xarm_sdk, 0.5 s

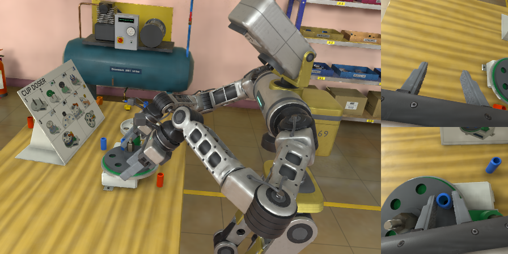R 552 -112 109, 64 11 -76, 16 -99 0, 28. L 479 260 241, 67 -6 -74, -8 -100 0, 60. Base. Camera 363 1054 761, -4 -90 -44, -100 0 9
right.set_servo_cartesian([551.5, -111.7, 109.1, -179.9, -40.1, 9.3])
right.set_gripper_position(216)
left.set_servo_cartesian([478.8, 260.4, 241.3, -180.0, -42.1, -4.9])
left.set_gripper_position(466)
base.move(0.0, 0.0, 0.0)

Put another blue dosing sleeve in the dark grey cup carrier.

right.set_servo_cartesian([552.4, -112.5, 127.4, -180.0, -39.9, 9.3])
right.set_gripper_position(263)
left.set_servo_cartesian([478.9, 260.4, 241.2, -180.0, -42.1, -4.9])
